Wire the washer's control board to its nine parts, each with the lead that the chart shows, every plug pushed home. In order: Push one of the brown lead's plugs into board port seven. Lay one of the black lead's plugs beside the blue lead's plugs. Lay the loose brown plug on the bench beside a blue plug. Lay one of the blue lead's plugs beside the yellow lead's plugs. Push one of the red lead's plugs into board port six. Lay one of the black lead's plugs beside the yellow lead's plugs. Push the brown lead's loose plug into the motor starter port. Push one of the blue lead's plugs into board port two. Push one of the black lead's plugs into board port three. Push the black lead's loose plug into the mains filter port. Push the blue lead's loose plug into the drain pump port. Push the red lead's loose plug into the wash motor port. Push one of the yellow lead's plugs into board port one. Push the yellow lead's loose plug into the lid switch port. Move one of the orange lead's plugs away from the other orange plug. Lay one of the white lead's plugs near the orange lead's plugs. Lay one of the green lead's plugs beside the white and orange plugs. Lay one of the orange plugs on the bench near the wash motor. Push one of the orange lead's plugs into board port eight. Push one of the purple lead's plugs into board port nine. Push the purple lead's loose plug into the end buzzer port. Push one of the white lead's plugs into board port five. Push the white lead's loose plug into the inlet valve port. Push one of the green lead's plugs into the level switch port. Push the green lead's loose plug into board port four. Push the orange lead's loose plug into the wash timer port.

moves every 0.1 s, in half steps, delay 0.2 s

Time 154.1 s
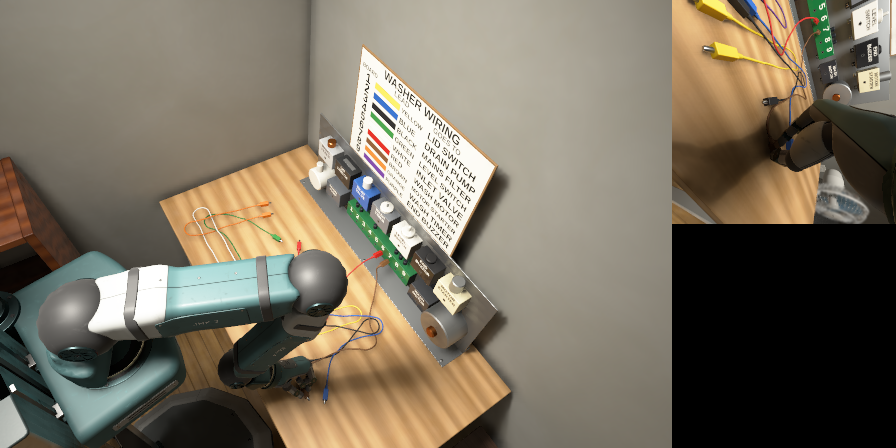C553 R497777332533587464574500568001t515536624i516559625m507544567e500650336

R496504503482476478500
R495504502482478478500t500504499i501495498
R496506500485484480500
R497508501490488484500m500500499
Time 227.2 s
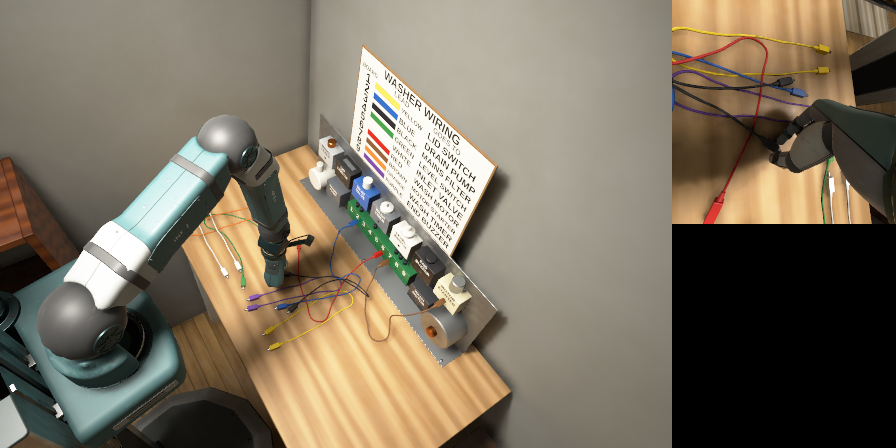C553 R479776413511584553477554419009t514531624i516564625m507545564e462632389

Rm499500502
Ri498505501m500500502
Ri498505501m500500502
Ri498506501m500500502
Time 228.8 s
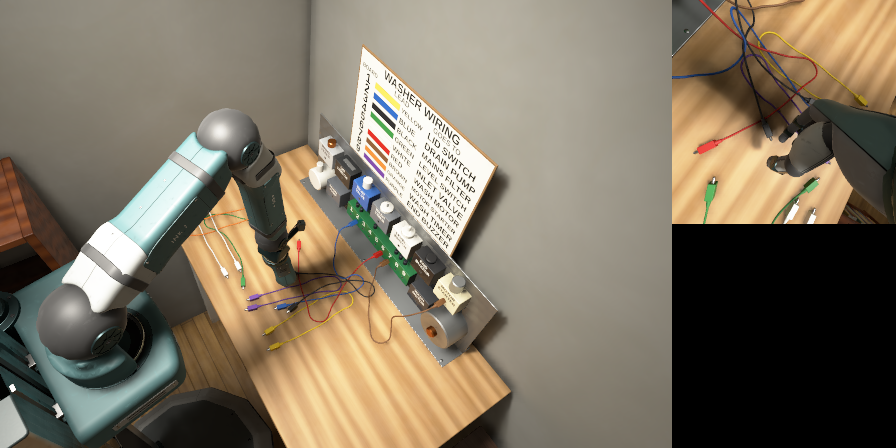C553 R478769413474577559546563438015t515526625i515568626m506543574e464624385

R501492503505436480500
R500492504504436478500
R500492504502436477500
R497492505500436476500
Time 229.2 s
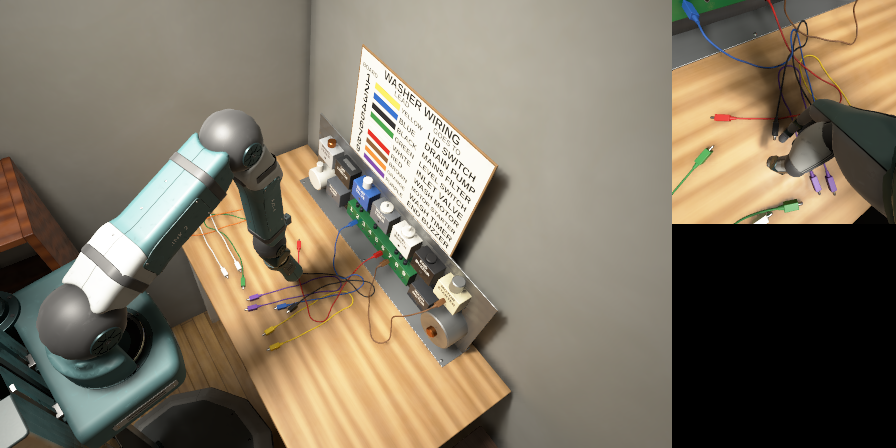C553 R478767414462579548574557465015t515526625i515568626m506543574e465624384

R496492505501438474500
R496492505499438473500
R496492505498438472500
R493492506498438471500
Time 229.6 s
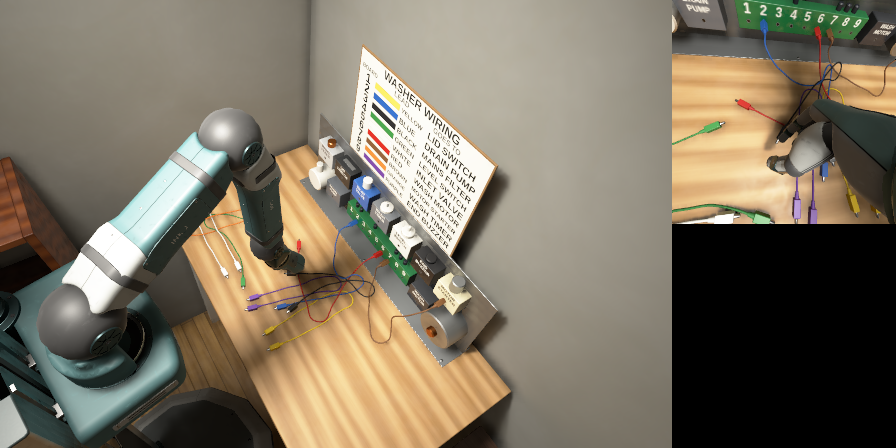C553 R477766414459587527591540510015t515526625i515568626m506543574e465622383

R493492506497440470500
R493492506495440469500
R491492505495440469500
R491494505494442466500
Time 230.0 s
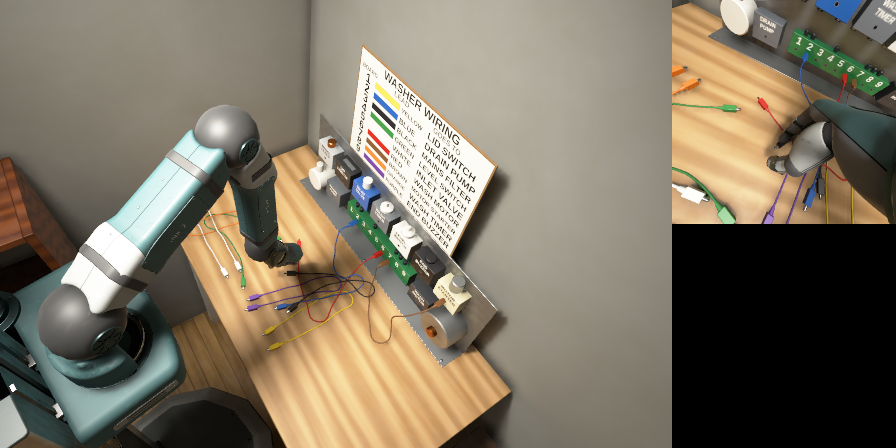C553 R477764414469594511587523544015t515526625i515568626m506543574e463622384

R491494505494442466500
R490494502493444463500
R490494502493444463500
R490494502493444463500
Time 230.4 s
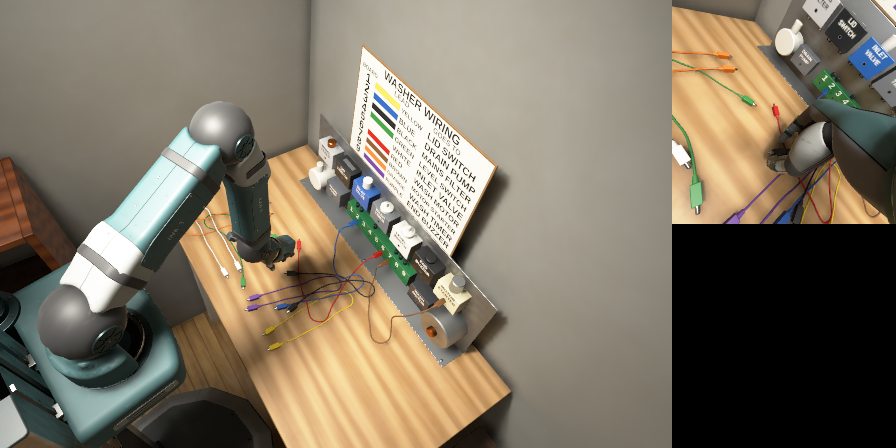C553 R476763414495600497560506580015t515526625i515568626m506543574e461621385

R488496501492446461500
R491496500492448461500
R491496500491452463500
R492498498494462471500
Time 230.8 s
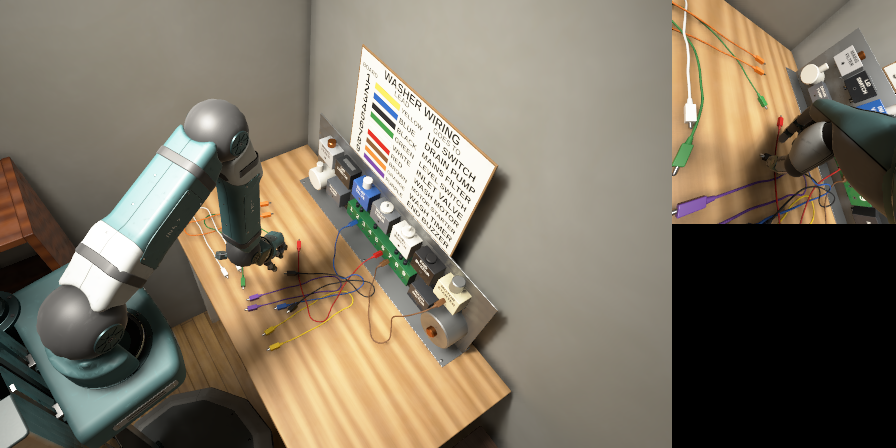C553 R475762414521598494529499596015t515526625i515568626m506543574e459622387

R494500499495472478500
R497500501497484488500
hold
hold
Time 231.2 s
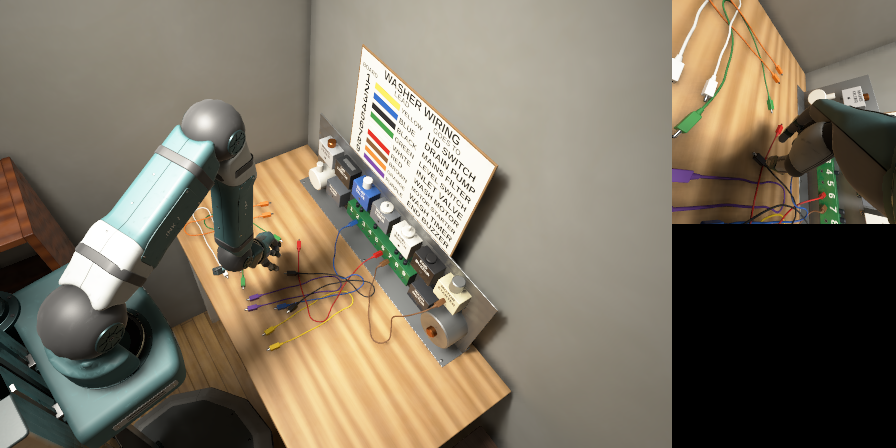C553 R475761414542591498504501600015t515526625i515568626m506543574e457624389

hold
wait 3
R514510498501498494500
R529522500502494486500
R539536501500492480500
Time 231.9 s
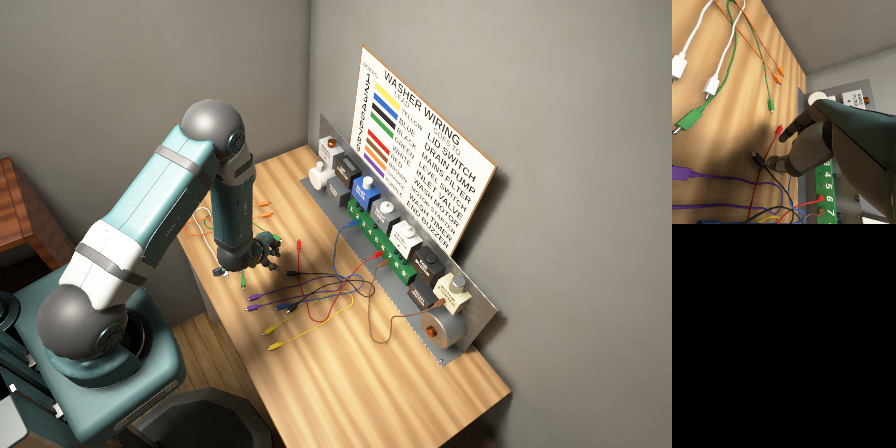C553 R475761414542591498503501600015t515526625i515568626m506543574e457624389

R544544501501490478500
R530548501501494485500
R513548500
R503538499501500498500
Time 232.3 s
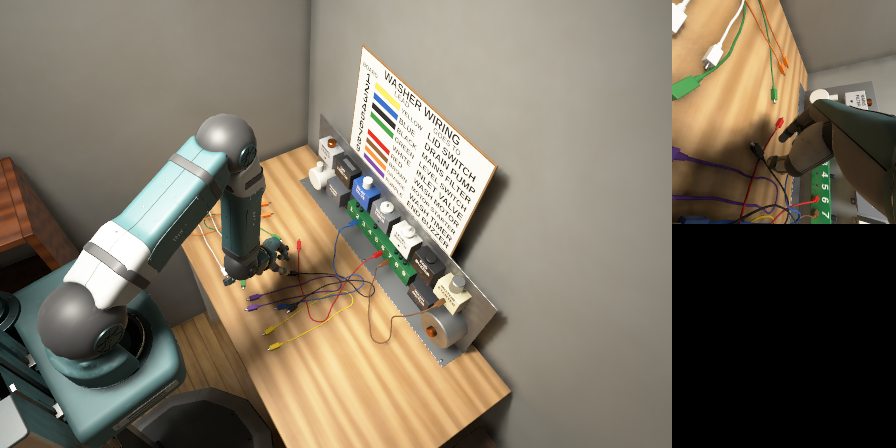C553 R483768415553585501498500600015t515526625i515568626m506543574e462633390

R501528498
R500514500
R500504500
hold
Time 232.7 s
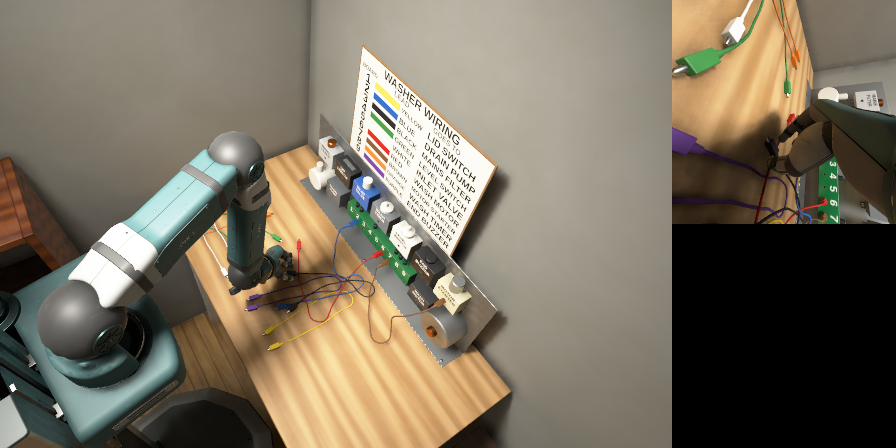C553 R485776415556583502497500600015t515526625i515568626m506543574e464643391

Rt500505500i500494500
hold
Rt500505500i500493500
Rt500505500i500493500
Rt500505500i501493500
